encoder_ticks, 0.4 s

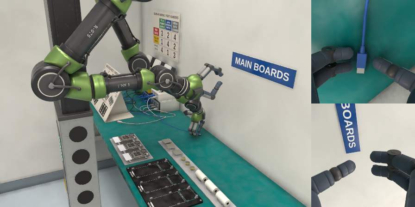R joints 1 -51 142 -2 -30 2, 389 -232 1262, 98 -4 19, -19 1 98, 21, tips 0 -20 129, 12 18 131, -12 19 131. L joints -13 17 43 -46 -38 -104, 550 159 806, 0 0 -100, 86 51 0, 28, tips 0 23 129, 12 -22 130, -12 -22 130. Torso joints 842. Base. Camera -212 -1031 1557, 37 85 -38, 92 -39 0
2063,1466,3666,2030,1708,2068,21,0,-20,129,12,18,131,-12,19,131,1895,2238,2534,1520,1618,865,28,0,23,129,12,-22,130,-12,-22,130,842,0,0,2048

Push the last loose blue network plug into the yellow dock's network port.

2063,1467,3666,2030,1708,2068,21,0,-20,129,12,18,131,-12,19,131,1893,2243,2511,1498,1630,892,28,0,22,129,12,-22,130,-12,-21,130,842,0,0,2048
